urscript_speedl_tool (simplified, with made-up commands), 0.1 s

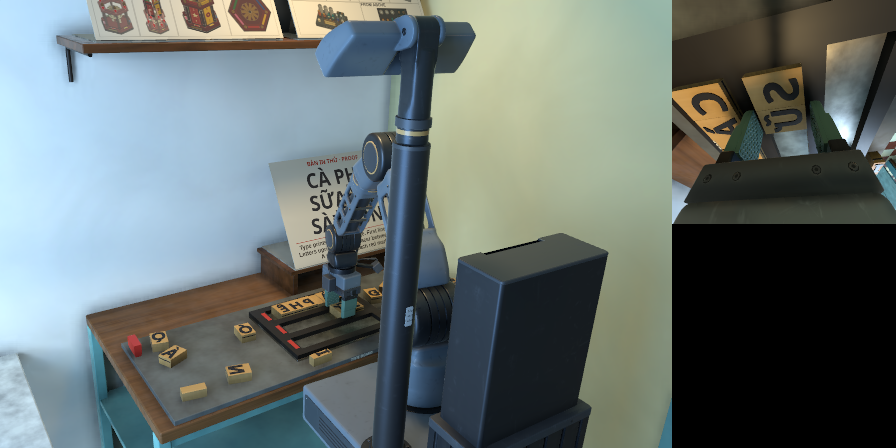R 37 746 1394, 0 100 0, 57 0 -82, 60. Base. Camera 790, 1 35 94, 100 -4 0

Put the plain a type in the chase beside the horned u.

speedl(in_tool([0.015, -0.004, -0.059, 0.00, 0.00, -0.04]), a=5)
rq_move(92)
set_base([0.000, 0.000, 0.00])
